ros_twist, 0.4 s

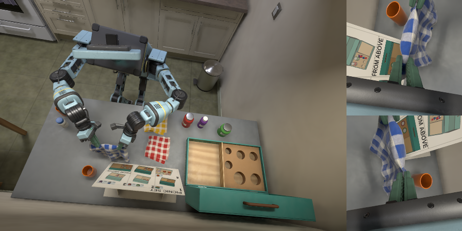R 713 74 180, 41 44 -80, 86 10 50, 3. L 698 193 180, 50 -34 -80, -86 -10 -50, 10. Base. Camera 899 404 1111, -44 3 -90, -20 97 13

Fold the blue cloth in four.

right_twist: {linear: {x: 0.000, y: 0.000, z: 0.000}, angular: {x: 0.00, y: 0.00, z: 0.00}}
right_gripper: {position: 0.004}
left_twist: {linear: {x: 0.000, y: 0.000, z: 0.000}, angular: {x: 0.00, y: 0.00, z: 0.00}}
left_gripper: {position: 0.005}
cmd_vel: {linear: {x: 0.000, y: 0.000}, angular: {z: 0.000}}
